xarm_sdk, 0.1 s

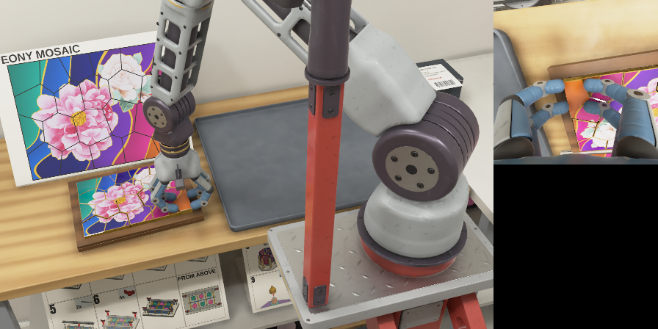R 569 336 22, -1 0 -100, 7 100 0, 25, tips 18 -22 130, 18 19 130, -18 19 130, -18 -18 130. Base. Camera -400 414 903, 76 -17 -63, -25 -97 -4
arm.set_servo_cartesian([568.5, 336.3, 22.2, 179.9, -0.3, 176.1])
arm.set_gripper_position(168)
arm.move_thumb(18.3, -22.3, 130.3)
arm.move_index(18.4, 18.6, 130.3)
arm.move_middle(-18.4, 19.0, 129.8)
arm.move_ring(-18.4, -18.4, 130.0)
base.move(0.0, 0.0, 0.0)

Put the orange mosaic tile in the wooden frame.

arm.set_servo_cartesian([568.6, 336.2, 22.3, 179.9, -0.3, 176.1])
arm.set_gripper_position(153)
arm.move_thumb(18.3, -23.3, 130.3)
arm.move_index(18.4, 17.6, 130.3)
arm.move_middle(-18.4, 18.0, 129.8)
arm.move_ring(-18.4, -17.4, 130.0)
base.move(0.0, -0.1, 0.0)
